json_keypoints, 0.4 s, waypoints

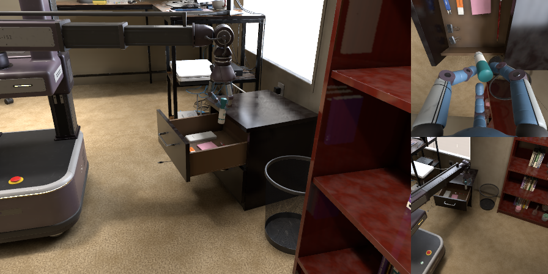R 227 812 264, -1 3 -100, 34 94 2, 34, tips 0 -13 146, 23 16 150, -29 17 147. Camera 1337 480 675, -88 21 -43, 23 97 1
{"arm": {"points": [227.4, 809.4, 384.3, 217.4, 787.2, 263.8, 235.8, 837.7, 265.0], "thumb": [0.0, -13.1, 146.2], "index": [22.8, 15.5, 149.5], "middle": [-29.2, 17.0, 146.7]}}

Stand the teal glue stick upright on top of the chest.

{"arm": {"points": [175.8, 908.5, 384.8, 165.6, 901.9, 263.8, 178.9, 938.4, 266.9], "thumb": [0.0, -8.3, 144.1], "index": [18.1, 10.1, 147.6], "middle": [-28.9, 17.3, 146.5]}}
